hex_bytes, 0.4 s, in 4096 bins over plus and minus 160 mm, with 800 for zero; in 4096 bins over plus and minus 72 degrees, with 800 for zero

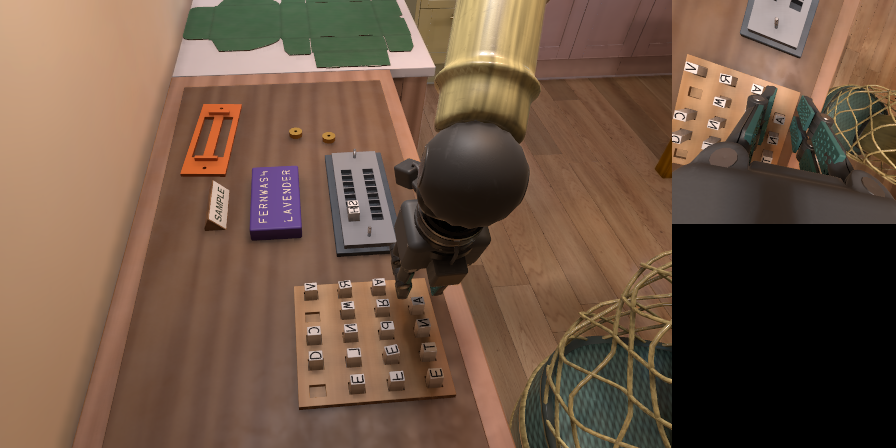R 104 484 410, -4 94 34, 99 -1 13, 30. Camera 555, 1 70 71, 100 -1 0

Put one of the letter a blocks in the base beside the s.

7BD8078CC808801812BB4
